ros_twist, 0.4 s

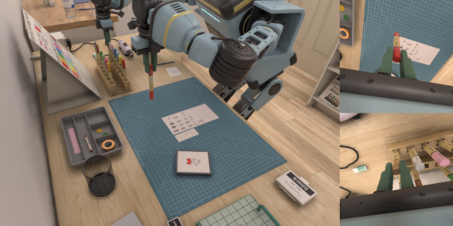R 593 -267 144, 0 0 -100, -15 99 0, 15. L 489 199 227, 0 0 -100, -97 -23 0, 15. Base. Camera 661 920 652, -25 -72 -65, -95 32 1

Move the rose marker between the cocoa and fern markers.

right_twist: {linear: {x: 0.000, y: 0.000, z: 0.003}, angular: {x: 0.01, y: 0.02, z: 0.00}}
right_gripper: {position: 0.029}
left_twist: {linear: {x: 0.000, y: 0.000, z: 0.000}, angular: {x: 0.00, y: 0.00, z: 0.00}}
left_gripper: {position: 0.000}
cmd_vel: {linear: {x: 0.000, y: 0.000}, angular: {z: 0.000}}
